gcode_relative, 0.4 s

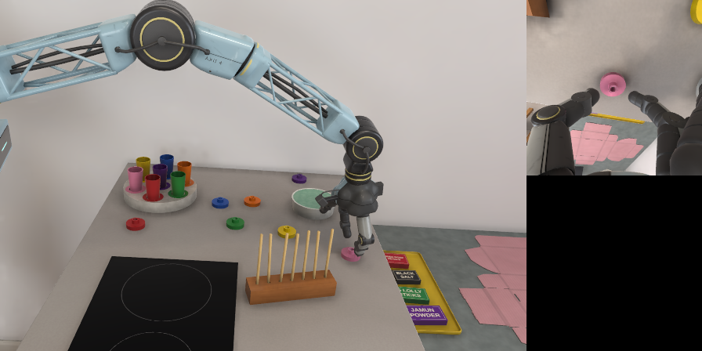R 980 -112 52, 13 7 -99, 0 100 7, 46, tips 0 -36 176, 30 124 157, 0 33 178, -30 125 157. Camera 452 -1009 687, 27 86 -43, 96 -27 7

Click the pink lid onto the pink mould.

G91 G1 X0.1 Y-0.3 Z-14.5 A0.0 B0.0 C0.0 S31.9
M100 (thumb) 0.0 5.6 0.0
M100 (middle) 0.0 -6.0 0.0
